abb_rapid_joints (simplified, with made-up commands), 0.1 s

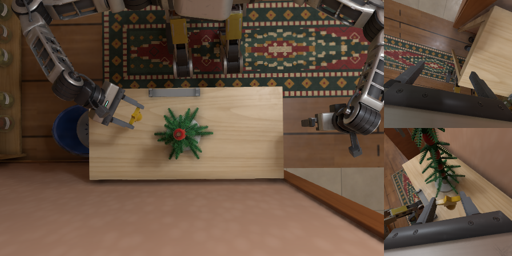R joints 118 83 -96 114 -56 65 -28, 418 -252 955, 38 64 -67, 86 -51 0, 56. L joints 110 53 -90 83 -79 107 -148, 476 318 923, 0 0 -100, 0 -100 0, 110. Torso joints 222. Camera 478 -62 1836, -1 -2 -100, 7 100 -3
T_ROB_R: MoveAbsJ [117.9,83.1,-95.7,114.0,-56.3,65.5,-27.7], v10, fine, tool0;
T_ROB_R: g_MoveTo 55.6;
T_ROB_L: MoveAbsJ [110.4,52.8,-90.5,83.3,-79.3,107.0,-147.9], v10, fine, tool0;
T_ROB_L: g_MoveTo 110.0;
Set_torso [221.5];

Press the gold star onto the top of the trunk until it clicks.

T_ROB_R: MoveAbsJ [123.5,79.0,-95.2,116.4,-63.6,64.1,-9.2], v300, fine, tool0;
T_ROB_R: g_MoveTo 45.8;
T_ROB_L: MoveAbsJ [110.4,52.9,-90.5,83.4,-79.3,107.0,-147.9], v10, fine, tool0;
